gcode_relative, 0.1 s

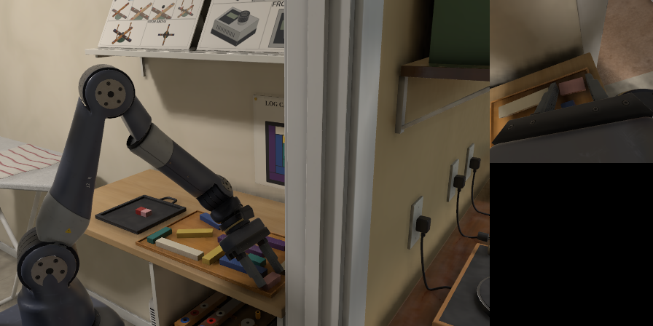R 384 -329 29, -2 -68 -73, -100 6 -2, 56. Base. Camera -360 -835 591, 76 57 -31, 60 -80 -3

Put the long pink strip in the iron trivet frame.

G4 P0
